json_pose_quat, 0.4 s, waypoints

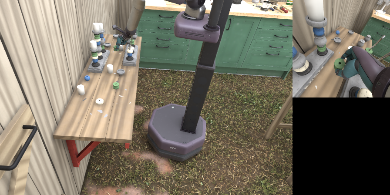R 573 7 898, 37 15 -92, 37 -93 0, 21, tips 15 21 124, 15 70 125, 6 43 69, -10 40 61, -21 40 55. Base. Camera 32 1362 1625, 16 -75 -64, -97 -25 6
{"arm": {"position": [0.573, 0.007, 0.898], "rotation": [0.040, -0.961, -0.187, -0.202], "gripper": 0.021, "thumb": [0.015, 0.021, 0.124], "index": [0.015, 0.070, 0.125], "middle": [0.006, 0.043, 0.069], "ring": [-0.010, 0.040, 0.061], "little": [-0.021, 0.040, 0.055]}, "base": [0.000, 0.000, 0.000]}

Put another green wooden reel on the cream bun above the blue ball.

{"arm": {"position": [0.503, 0.020, 0.973], "rotation": [0.052, -0.950, -0.233, -0.201], "gripper": 0.006, "thumb": [0.016, 0.035, 0.122], "index": [0.016, 0.056, 0.122], "middle": [0.006, 0.043, 0.065], "ring": [-0.010, 0.041, 0.057], "little": [-0.021, 0.040, 0.052]}}
